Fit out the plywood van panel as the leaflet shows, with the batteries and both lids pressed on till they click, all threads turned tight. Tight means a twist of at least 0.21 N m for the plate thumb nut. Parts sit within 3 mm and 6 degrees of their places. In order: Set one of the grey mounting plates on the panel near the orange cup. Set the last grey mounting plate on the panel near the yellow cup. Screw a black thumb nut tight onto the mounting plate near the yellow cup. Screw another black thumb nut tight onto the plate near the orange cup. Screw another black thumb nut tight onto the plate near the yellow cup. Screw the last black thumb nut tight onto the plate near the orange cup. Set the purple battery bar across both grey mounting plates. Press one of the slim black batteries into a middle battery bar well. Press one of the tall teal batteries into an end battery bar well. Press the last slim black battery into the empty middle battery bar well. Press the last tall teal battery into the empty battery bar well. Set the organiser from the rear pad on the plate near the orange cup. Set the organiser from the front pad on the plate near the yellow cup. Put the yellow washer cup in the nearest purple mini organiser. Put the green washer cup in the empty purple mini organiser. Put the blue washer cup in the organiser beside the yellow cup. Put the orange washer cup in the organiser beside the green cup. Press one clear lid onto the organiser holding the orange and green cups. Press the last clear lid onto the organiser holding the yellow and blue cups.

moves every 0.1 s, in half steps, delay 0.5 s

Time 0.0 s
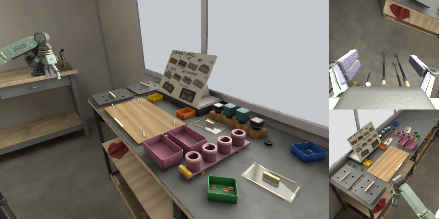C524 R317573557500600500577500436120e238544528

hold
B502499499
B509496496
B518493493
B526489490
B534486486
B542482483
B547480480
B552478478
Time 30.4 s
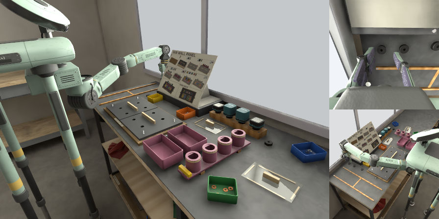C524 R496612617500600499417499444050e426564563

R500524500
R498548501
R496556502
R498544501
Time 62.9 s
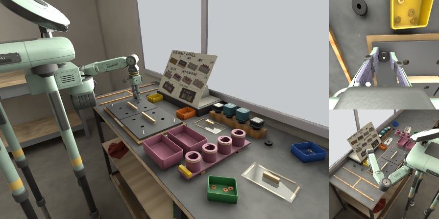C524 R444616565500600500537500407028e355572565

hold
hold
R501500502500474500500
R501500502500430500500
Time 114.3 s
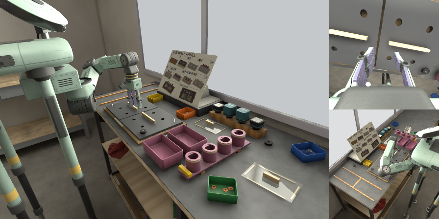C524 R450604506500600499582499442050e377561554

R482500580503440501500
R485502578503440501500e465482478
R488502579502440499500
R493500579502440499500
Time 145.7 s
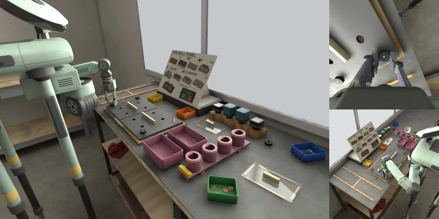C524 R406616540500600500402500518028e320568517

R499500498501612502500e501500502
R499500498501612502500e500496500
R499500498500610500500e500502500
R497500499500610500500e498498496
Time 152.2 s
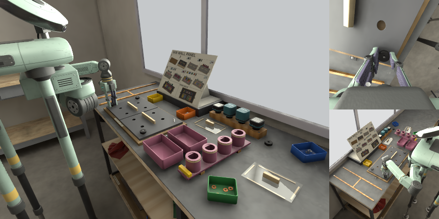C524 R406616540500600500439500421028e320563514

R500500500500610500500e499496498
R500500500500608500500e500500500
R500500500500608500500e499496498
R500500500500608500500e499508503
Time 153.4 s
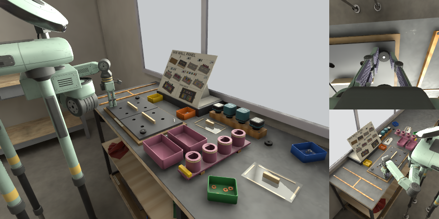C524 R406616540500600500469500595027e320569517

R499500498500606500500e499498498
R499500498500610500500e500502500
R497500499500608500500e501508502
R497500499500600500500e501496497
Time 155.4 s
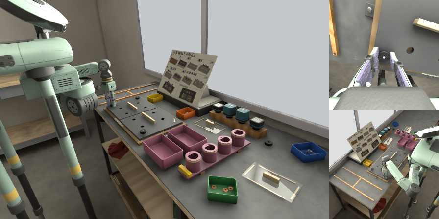C524 R406616540500600500572500430027e320571518

hold
R500500500
hold
hold
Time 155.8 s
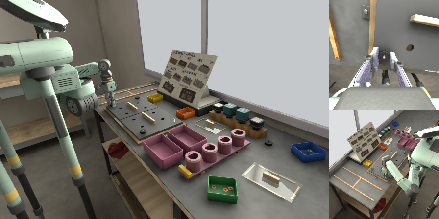C524 R406616540500600500567500426027e320572518

hold
R500468500
R500438500
R500436500e504444489
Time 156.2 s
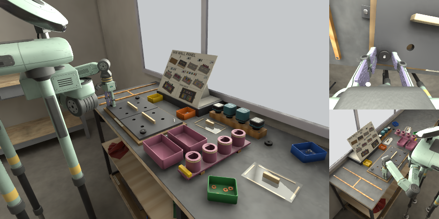C524 R406616540500600500567500425040e320573518

R500448500e502434480
R499472498e502458484
R500492500
hold
hold
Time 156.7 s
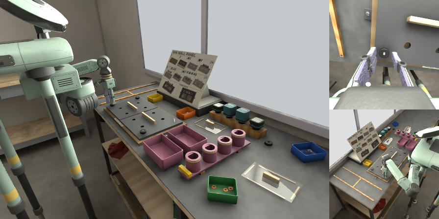C524 R406608540500600500566500425040e321566517

hold
B500499500
B500496500
B500492500
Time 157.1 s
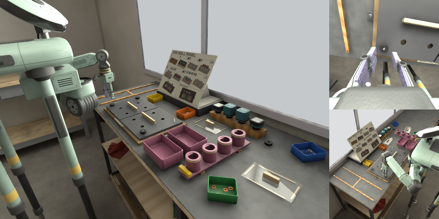C524 R406602540500600500567500425040e321560515

B500488500
B500484500
B500481500
B500479500
B500476500
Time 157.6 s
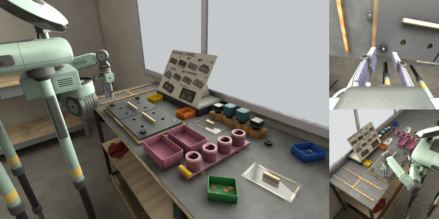C524 R407603538500600500567500425040e322560514

B500473500
B500471500
B499468500
B499466500
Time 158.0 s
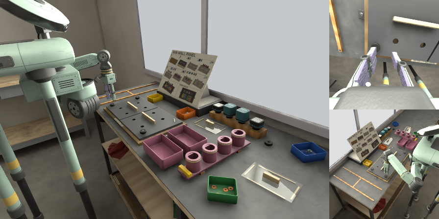C524 R412603532500600500567500425040e326560507

B500464500
B500462500
B500459500
B500459500
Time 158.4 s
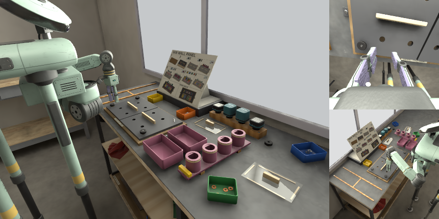C524 R420603519500600500567500425040e333560497

B500458500
B499457501
B499455501
B500455500
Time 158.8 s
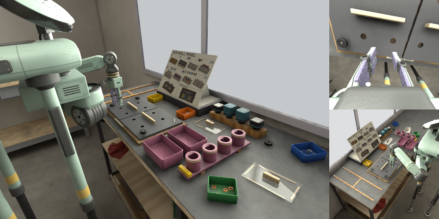C524 R428603507500600500567500425040e343560483

B500456500
B500457500
B500456500
B500456500
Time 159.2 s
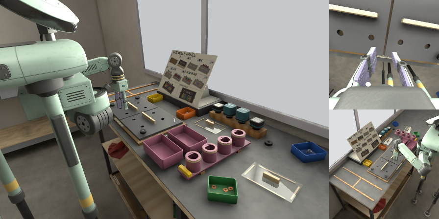C524 R438603491500600500567500426040e353560467

B499457500
B499458500
B500459500
B500461500
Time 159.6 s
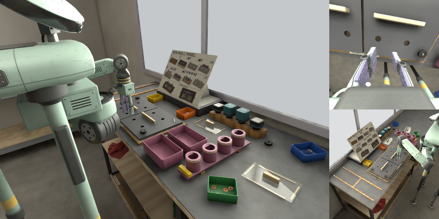C524 R449603475500600500567500426040e364560451

B500463500
B500465500
B500468500
B499470500
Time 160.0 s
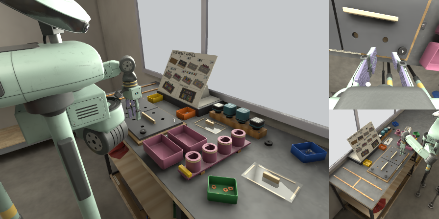C524 R459602460500600500567500426040e374560435

B499473500
B500476500
B500479500
B500481500
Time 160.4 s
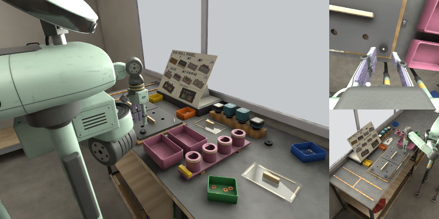C524 R468603447500600500567500426040e383560422

B500484500
B500488500
B500492500
B500495500
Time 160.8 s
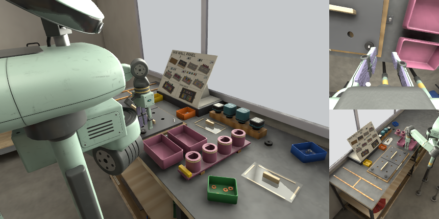C524 R474603438500600500567500426040e389560413

hold
hold
hold
hold
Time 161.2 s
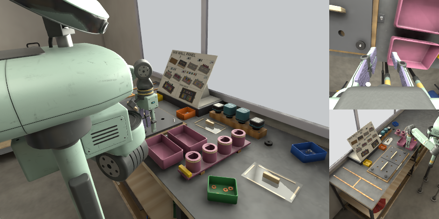C524 R477603433500600500567500426040e392560409

hold
R532498497500478500500
R563496495500456500500
R579496492500446500500
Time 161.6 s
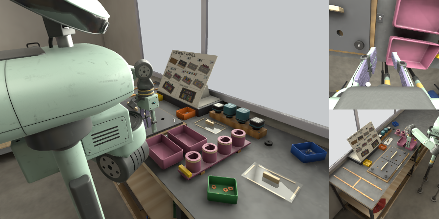C524 R477603433500600500567500426040e392560408

R581498491500442500500e566460552
R586496494500438500500e575484568
R586496494499440498500e578492565
R586496492501440497500e580496559
R586496492502440499500e583502558
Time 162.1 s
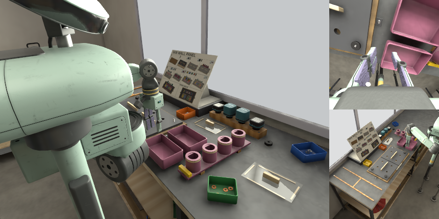C524 R486602432500600500581500441040e400551414

R586498492500440500500e587502552
R586496492499438498500e587504546
R586496492501438497500e587510541
R586496494502438499500e588506534
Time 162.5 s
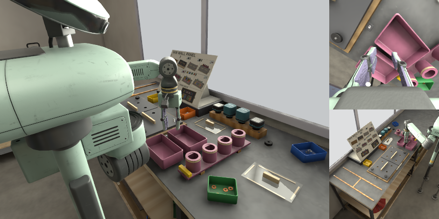C524 R505601431500600500598500483040e417548428

R585498494500440500500e587504526
R584496492499440498500e587504520
R584498492501440497500e583496510
R584498492502440499500e586504509
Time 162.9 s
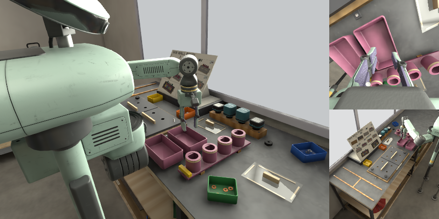C524 R524600429500600500596500528040e437549439

R586498492502440499500e584500503
R584500492501440497500e581494496
R584498492501440497500e581508496
R584500492500440500500e582512493
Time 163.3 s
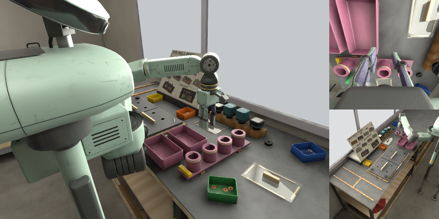C524 R542600428500600499574501568040e457549444

R585502494500440500500
R584504492501440497500
R586516492501440497500
R584530492502440499500
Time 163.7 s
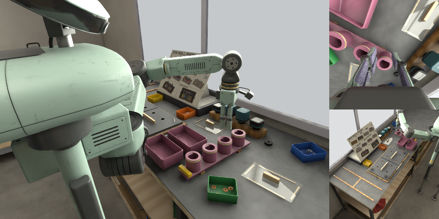C524 R561600426500600500536500593040e476550444

R580540494502444499500
R574542495501448497500
R558540497501460497500
R539532499501472497500
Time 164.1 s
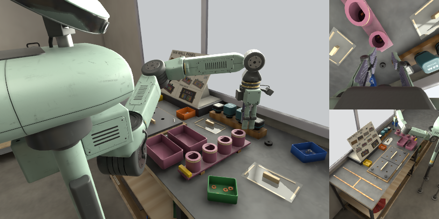C524 R580600425499600499491500600040e494549440

R520518500501486497500
hold
R498500501500500500500
hold
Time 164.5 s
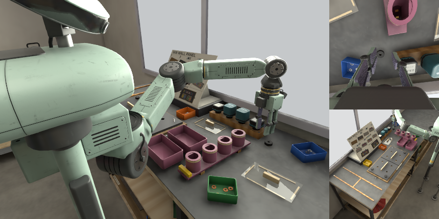C524 R596609423499600500453500588040e508553434

hold
R500524500
R501546497
R499554498
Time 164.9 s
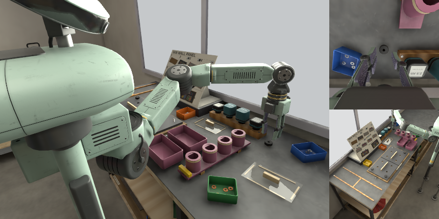C524 R600612423500600500445500584040e510554433

R500542500
R500524500
hold
R500500500
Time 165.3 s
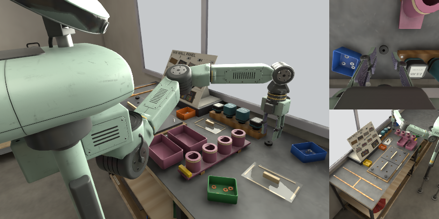C524 R600617423499600500445500584040e511556434

R500500500499500498484
R500500500
hold
hold
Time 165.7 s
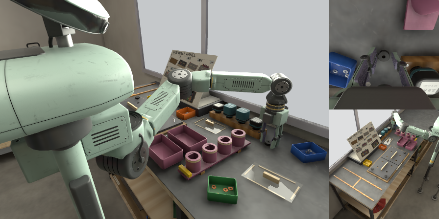C524 R600623423499600500445500584040e511559435

hold
hold
R500500500501500502493
R500500500501500502504
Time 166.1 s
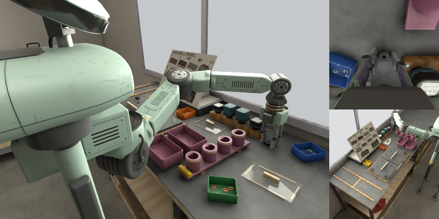C524 R600623423500600500445500584029e510559435

hold
hold
hold
hold
